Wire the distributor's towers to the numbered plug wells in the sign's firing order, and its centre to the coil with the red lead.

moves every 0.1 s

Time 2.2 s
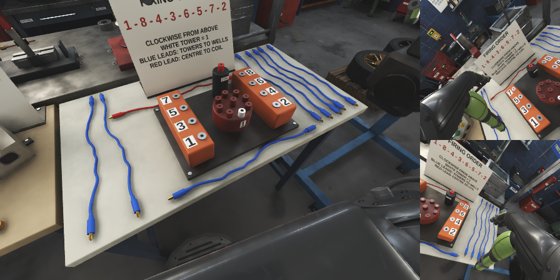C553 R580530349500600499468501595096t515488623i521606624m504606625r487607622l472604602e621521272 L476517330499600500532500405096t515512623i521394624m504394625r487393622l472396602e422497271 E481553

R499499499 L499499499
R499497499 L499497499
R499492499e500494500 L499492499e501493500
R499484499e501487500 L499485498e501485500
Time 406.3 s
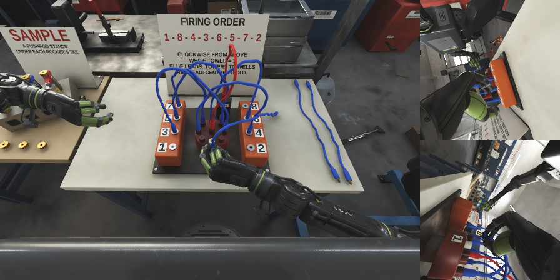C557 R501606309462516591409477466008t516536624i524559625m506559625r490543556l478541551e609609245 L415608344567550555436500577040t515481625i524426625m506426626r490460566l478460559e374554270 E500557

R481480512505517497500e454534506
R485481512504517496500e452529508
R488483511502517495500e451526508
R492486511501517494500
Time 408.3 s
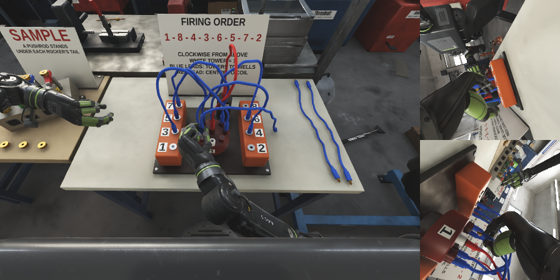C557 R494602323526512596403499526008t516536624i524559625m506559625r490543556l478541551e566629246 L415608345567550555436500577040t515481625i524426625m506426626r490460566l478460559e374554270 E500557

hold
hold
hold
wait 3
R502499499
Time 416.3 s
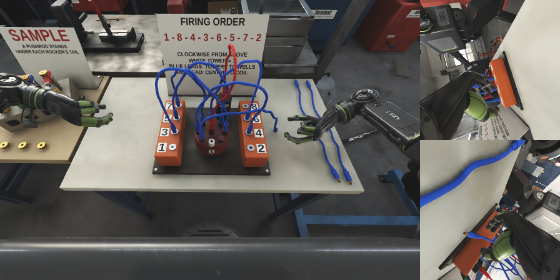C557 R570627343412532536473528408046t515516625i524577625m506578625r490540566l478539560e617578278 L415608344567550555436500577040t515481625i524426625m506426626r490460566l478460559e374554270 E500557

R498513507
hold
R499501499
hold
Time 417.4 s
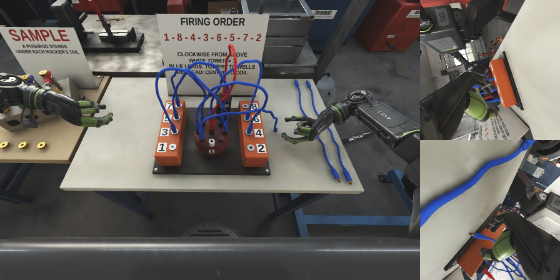C557 R569630345412532536473529408046t515516625i524577625m506578625r490540566l478539560e614580281 L415608344567550555436500577040t515481625i524426625m506426626r490460566l478460559e374554270 E500557

hold
R505494497501498498500
R510489495501497497500
R509493496500495495500
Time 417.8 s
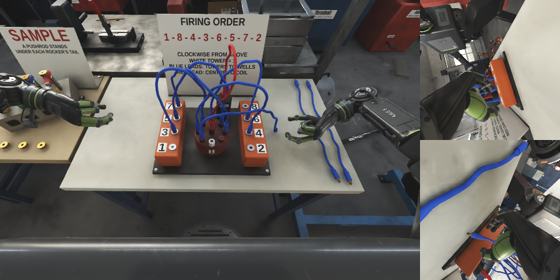C557 R572628344412534533477531408046t515516625i524577625m506578625r490540566l478539560e615578280 L415608344567550555436500577040t515481625i524426625m506426626r490460566l478460559e374554270 E500557

R502501498500494494500
R494506501500495496500
R489508503500496498500
R492505502
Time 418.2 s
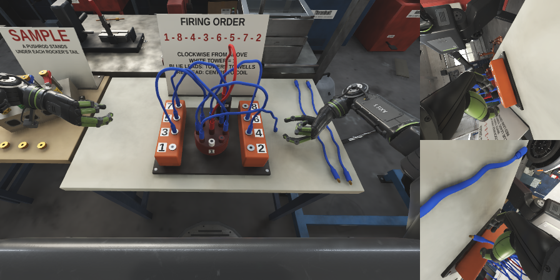C557 R569631345412539526486531406046t515516625i524577625m506578625r490540566l478539560e612578284 L415608344567550555436500577040t515481625i524426625m506426626r490460566l478460559e374554270 E500557

R497501499500500499500
hold
hold
hold
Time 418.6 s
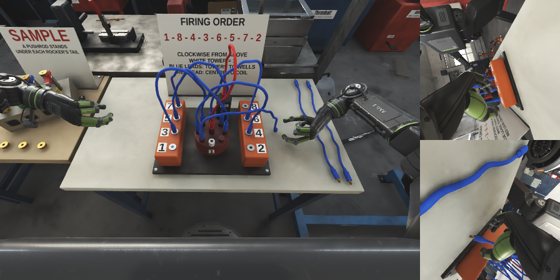C557 R569631345412540527485532406046t515516625i524577625m506578625r490540566l478539560e612578284 L415608344567550555436500577040t515481625i524426625m506426626r490460566l478460559e374554270 E500557

hold
hold
hold
R494504502t500506500i500495500m500495500
R488508504
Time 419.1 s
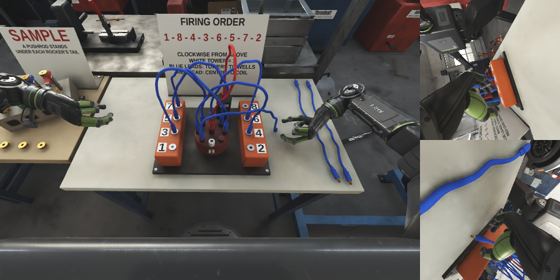C557 R567633346412540527485532406041t515519625i524575625m506575625r490540566l478539560e612579285 L415608344567550555436500577040t515481625i524426625m506426626r490460566l478460559e374554270 E500557

R486508503i500495500m500495500
R488507503t500505500i500495500m500495500
R492505502501500499500t500505500i500495500m500495500
R495502501t500505500i500495500m500495500
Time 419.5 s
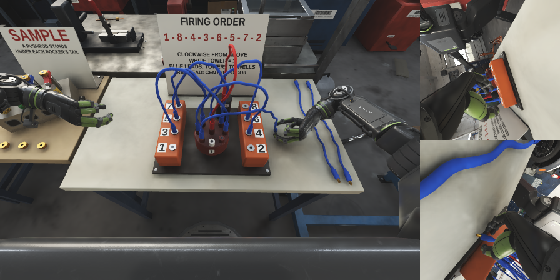C557 R563636347413540527486532406029t515525625i524569625m506569625r490540566l478539560e609581287 L415608344567550555436500577040t515481625i524426625m506426626r490460566l478460559e374554269 E500557

Rt500505500i500495500m500495500
R500499499t500505500i500495500m500495500
Rt500506500i500495500m500495500
Rt500505500i500495500m500495500
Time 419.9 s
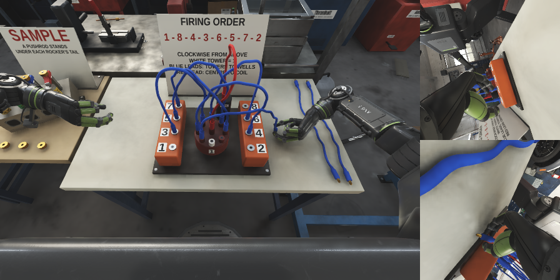C557 R563636347413540527486532406017t515531625i524563625m506563625r490540566l478539560e609581287 L415608344567550555436500577040t515481625i524426625m506426626r490460566l478460559e374554270 E500557

Rt500506500i500495500m500495500
Rt500506500i500495500m500495500
Rt500501499i500495500m500500499
Rm500501499
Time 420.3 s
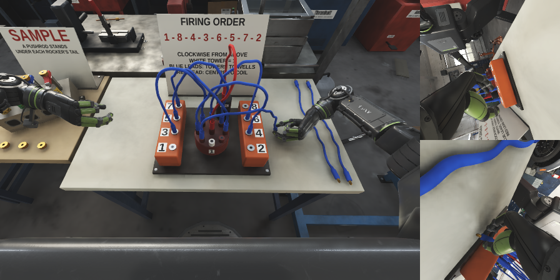C557 R563636347413540527486532406012t515532625i524558626m506561625r490540566l478539560e609581287 L415608344567550555436500577040t515481625i524426625m506426626r490460566l478460559e374554270 E500557

Rt501509497i499498499m500496498l501500499
Rt501515496i499496498m500493498r500500497l501500497
Rt502519494i498494497m499491497
Rt502517495m499492497r500500497
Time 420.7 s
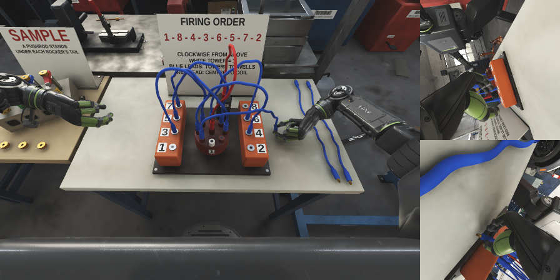C557 R563636347413540527486532406010t515535624i524559625m506561625r490540563l479539557e609581287 L415608344567550555436500577040t515481625i524426625m506426626r490460566l478460559e374554270 E500557

R500497499500500501500t502521493i498490496m499490496r500500497l501500498
R497486500499501503500t504534484i497483493m499483492l500500498
R494473502497503505500t507546472i496476488m499476487r500500497l500500498
R488464506496505508500i496475488r500500497l500500498
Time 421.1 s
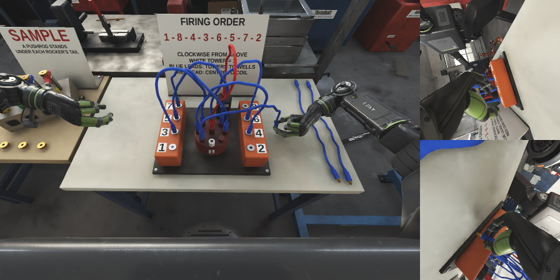C557 R561628348412537529481528406008t515536624i523559625m505560625r490540560l479539555e610580287 L415608344567550555436500577040t515481625i524426625m506426626r490460566l478460559e374554270 E500557

R481461511495506510500m499477487l501501498
R477461515494507510500r500501498l501501498
R475460517494507509500r500501498l500501498
R473460517494507509500
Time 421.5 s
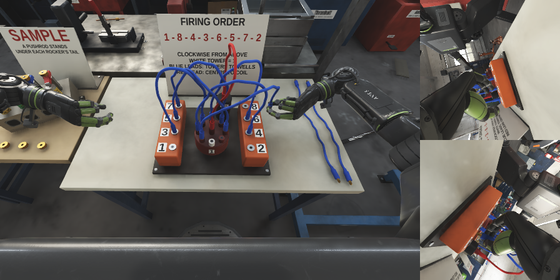C557 R550611356411527535468517407008t515536624i522559625m507560625r490541558l479540552e608578289 L415608344567550555436500577040t515481625i524426625m506426626r490460566l478460559e374554270 E500557

R472463516494507508500
R472467513494506508500r499501499l500501499
R473472510494505508500
R475485508495504507500
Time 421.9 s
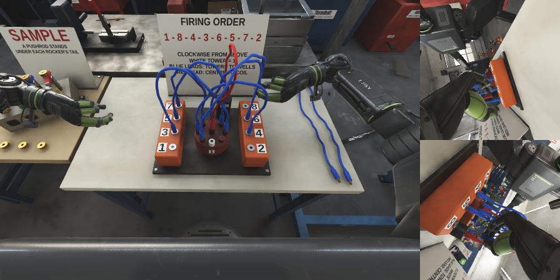C557 R538598362411521541459504409008t515536624i522559625m507560625r490541557l478541551e605577293 L415608344567550555436500577040t515481625i524426625m506426626r490460566l478460559e374554269 E500557

R480495506496503505500t506544473r500502499
R488500503t507546471
hold
hold
hold
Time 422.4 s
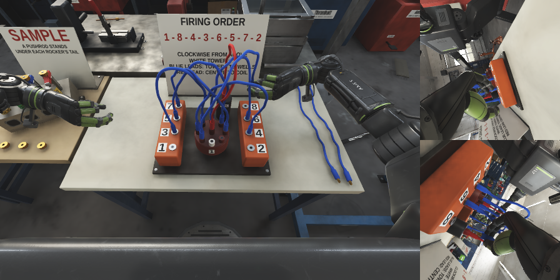C557 R533598363411519542457500410008t515536624i522559625m507560625r490543556l478541551e602578294 L415608344567550555436500577040t515481625i524426625m506426626r490460566l478460559e374554269 E500557

hold
R500509499
R500518499499500499500
R500521498
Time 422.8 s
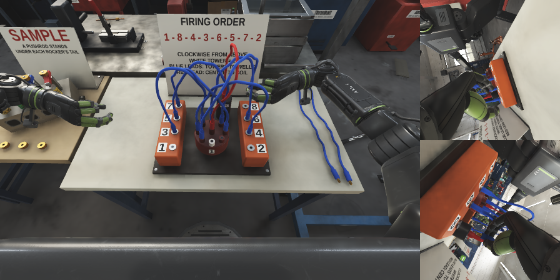C557 R533603363411520541458499409008t515536624i522559625m507560625r490543556l478541551e601580294 L415608344567550555436500577040t515481625i524426625m506426626r490460566l478460559e374554269 E500557

R500520498499500499500
R500518498
R500515498
R501508499
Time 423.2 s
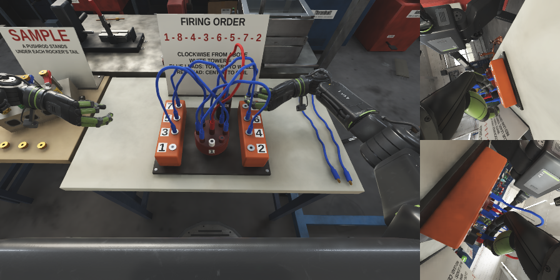C557 R533610363411521541458499409008t515536624i522559625m507560625r490543556l478541551e599583295 L415608344567550555436500577040t515481625i524426625m506426626r490460566l478460559e374554269 E500557

R501502499
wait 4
R501499499
hold
hold
R501500498499500499500
R501501498499500497500
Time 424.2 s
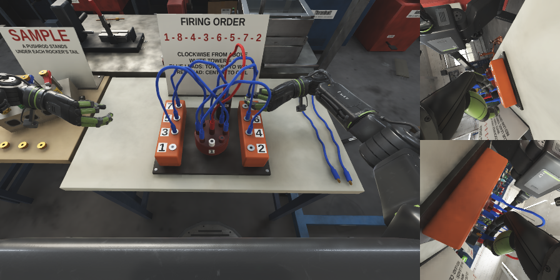C557 R533611363412522541458499409008t515536624i522559625m507560625r490543556l478541551e599583295 L415608344567550555436500577040t515481625i524426625m506426626r490460566l478460559e374554269 E500557

R501504499
R501506499
R501507499
R501506499
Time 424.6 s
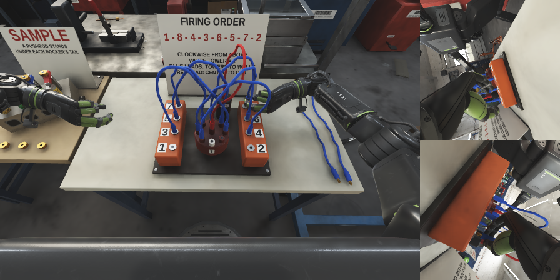C557 R533614363412524541458499409008t515536624i522559625m507560625r490543556l478541551e598583295 L415608344567550555436500577040t515481625i524426625m506426626r490460566l478460559e374554269 E500557

R502507501
R502509502
hold
R503506501
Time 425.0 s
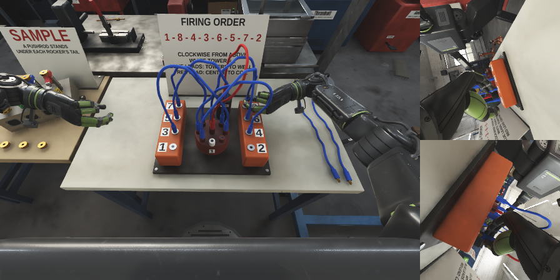C557 R533615364412523541458499409008t514537624i522559625m506560625r490543556l478541551e596584297 L415608344567550555436500577040t515481625i524426625m506426626r490460566l478460559e374554270 E500557

hold
hold
hold
hold
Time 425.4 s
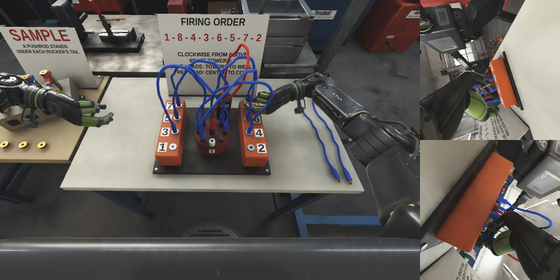C557 R533616364412523541458499409008t515537624i522559626m506560625r490543556l478541551e596584297 L415609344567550555436500577040t515481625i524426625m506426626r490460566l478460559e374554270 E500557

R504506501
R504509501
R505512502
R506515502
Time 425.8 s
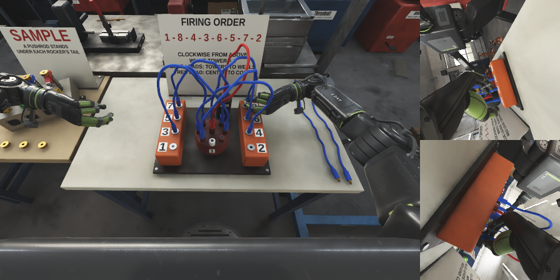C557 R534616365411522540458499409007t515537624i522560626m506560625r490543556l478541551e594584298 L415608345567550555436500577040t515481625i524426625m506426626r490460566l478460559e374554271 E500557

R506517503499501498500
R506519504
R507519505
R508515505
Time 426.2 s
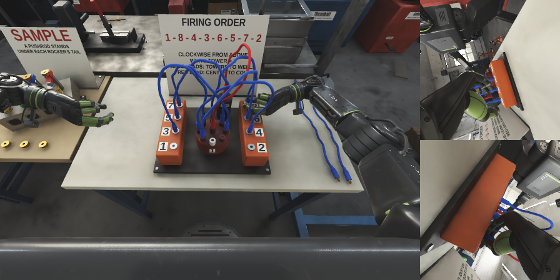C557 R534618366411521540459499409007t514538623i522561626m506561625r490543556l478541551e592585301 L416608345567550555436500577040t515481625i524426625m506426626r490460566l478460559e375554272 E500557

R507515504498502496500
R506515503498502495500
R506515501499502496500
R506514500500502498500
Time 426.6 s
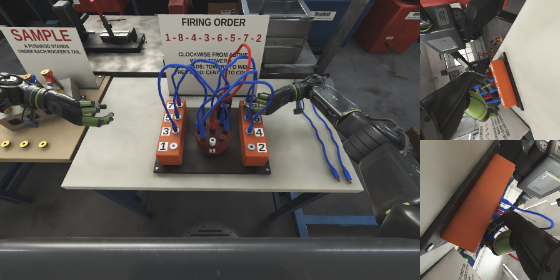C557 R534618366411523540459499409007t514538623i522561626m506561625r490543556l478541551e593584300 L416608345567550555436500577040t515481625i524426625m506426626r490460566l478460559e375554272 E500557

R505510500
R504504500
R503499499
R502495498
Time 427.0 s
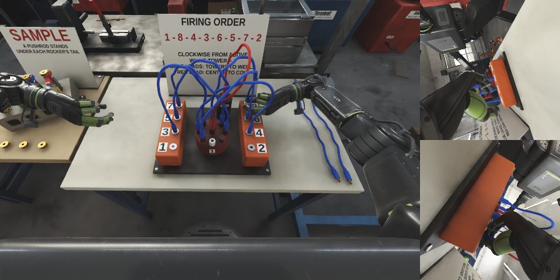C557 R534617364412524541458499409007t515538624i522561626m506561625r490543556l478541551e595584297 L415608345567550555436500577040t515481625i524426625m506426626r490460566l478460559e374554270 E500557

R502495498
hold
R502496498
hold
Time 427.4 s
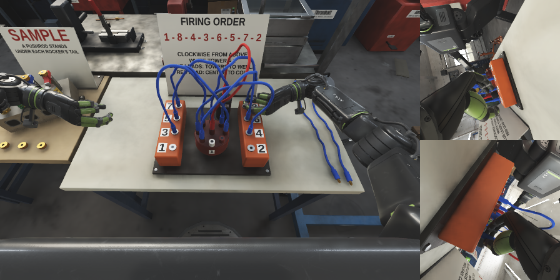C557 R534617364412525541457499410008t516538624i523561626m507560625r490543556l478541551e596584296 L415608344567550555436500577040t515481625i524426625m506426626r490460566l478460559e374554269 E500557

Rt503536481i498479492m498481491
R502497498t501513496i499493498m499493498
R502498498t500499500i499501500m501501500
Rt500497500i498503500m503503500
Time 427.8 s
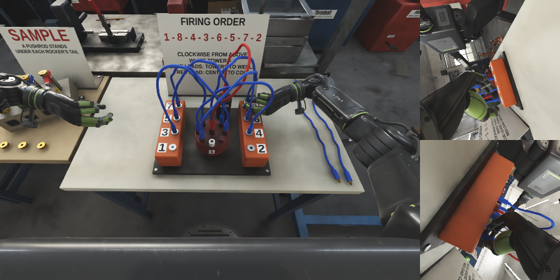C557 R534617363412524541457499410010t517536625i523562626m505561626r490543556l478541551e596584295 L415608344567550555436500577040t515481625i524426625m506426626r490460566l478460559e374554269 E500557

Rt500496499i499505499m501505499
R504498498t499482499i500516499m501516499r500498504l500500503
R506497496499500500500t499483500i501513499m500518499r500499503l500499503
R513493492497501499500t499488501i501508500m500513500r500498507l501498506
